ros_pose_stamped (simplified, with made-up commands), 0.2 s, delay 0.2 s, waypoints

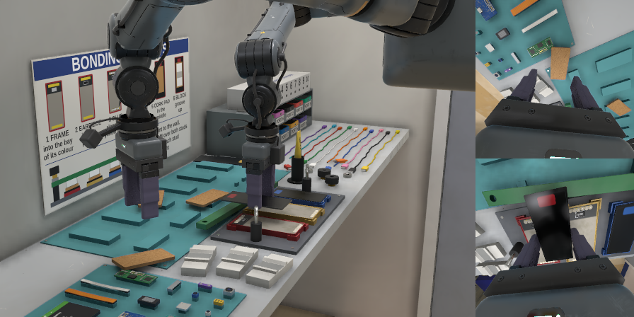R 336 56 53, 0 0 -100, 2 -100 0, 61. L 443 341 113, -1 0 -100, 82 -57 0, 67. Base. Camera -133 1186 476, 40 -87 -27, -91 -42 0
right_pose: {position: {x: 0.3359, y: 0.0562, z: 0.0532}, orientation: {x: 1.000, y: 0.012, z: -0.001, w: 0.002}}
right_gripper: {position: 0.0614}
left_pose: {position: {x: 0.4425, y: 0.3407, z: 0.1126}, orientation: {x: -0.886, y: -0.464, z: 0.003, w: 0.001}}
left_gripper: {position: 0.0675}
base: {forward: 0.0000, left: 0.0000, turn_left: 0.000}

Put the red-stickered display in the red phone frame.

right_pose: {position: {x: 0.3069, y: 0.0823, z: 0.0459}, orientation: {x: 1.000, y: 0.006, z: -0.001, w: -0.004}}
right_gripper: {position: 0.0577}
left_pose: {position: {x: 0.4425, y: 0.3406, z: 0.1122}, orientation: {x: -0.887, y: -0.461, z: 0.001, w: 0.002}}
base: {forward: 0.0007, left: 0.0001, turn_left: 0.001}
